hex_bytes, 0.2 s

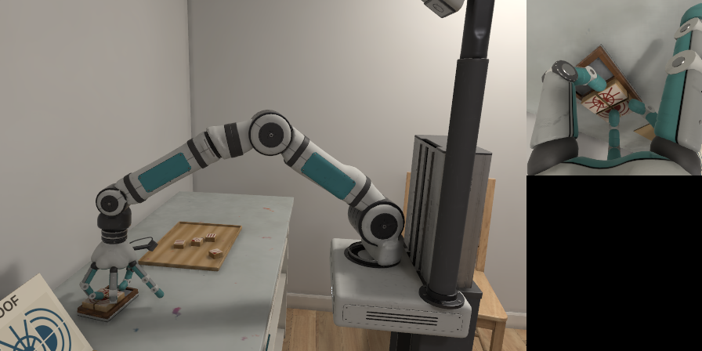R -371 533 881, -7 100 -5, -29 -7 -96, 48, tips 0 -32 132, 110 -36 132, 18 25 132, -19 26 133, -110 -36 132. Base. Camera 566, 0 24 97, 100 -1 0

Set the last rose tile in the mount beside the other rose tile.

7B18207307D6798809B398008008008207FA7E380080080080C7F68007ED8017EE800800800
